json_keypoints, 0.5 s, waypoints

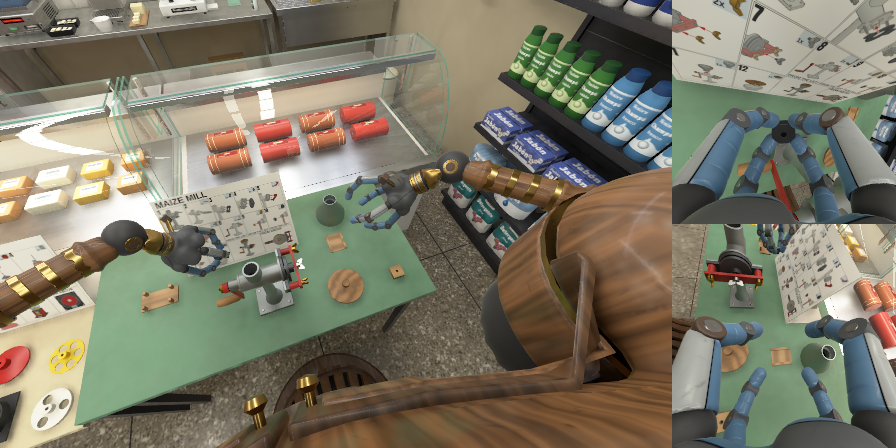R 532 -257 272, 27 72 -64, 73 -58 -35, 88, tips 0 -53 179, 53 0 179, 0 54 179, -54 0 178. L 605 210 150, 20 -41 -89, 82 -42 38, 29, tips 0 22 178, 23 0 178, 0 -26 178, -26 0 178. Base. Camera 103 -25 899, 53 -19 -82, -34 -94 0
{"right": {"points": [500.0, -343.7, 348.0, 492.7, -225.5, 290.8, 572.0, -288.2, 252.9], "thumb": [0.0, -53.5, 178.7], "index": [53.4, -0.1, 178.8], "middle": [0.2, 54.0, 178.6], "ring": [-53.9, -0.3, 178.3]}, "left": {"points": [581.3, 258.9, 256.9, 624.9, 199.5, 159.1, 584.6, 220.2, 140.8], "thumb": [0.0, 22.5, 177.9], "index": [22.7, -0.2, 177.9], "middle": [0.3, -26.0, 177.8], "ring": [-25.7, 0.3, 177.8]}, "base": [0.0, 0.0, 0.000]}

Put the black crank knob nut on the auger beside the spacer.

{"right": {"points": [488.8, -286.1, 266.3, 462.2, -157.3, 261.2, 544.3, -188.1, 198.1], "thumb": [0.0, -53.6, 178.7], "index": [53.8, -0.1, 178.8], "middle": [0.2, 54.1, 178.6], "ring": [-53.9, -0.3, 178.2]}, "left": {"points": [574.2, 311.2, 254.4, 603.8, 238.1, 162.4, 571.0, 229.5, 164.9], "thumb": [0.0, 5.3, 168.1], "index": [-3.2, 0.6, 162.6], "middle": [-0.7, 1.0, 161.8], "ring": [1.2, -2.0, 161.9]}, "base": [-0.1, -0.1, 0.000]}
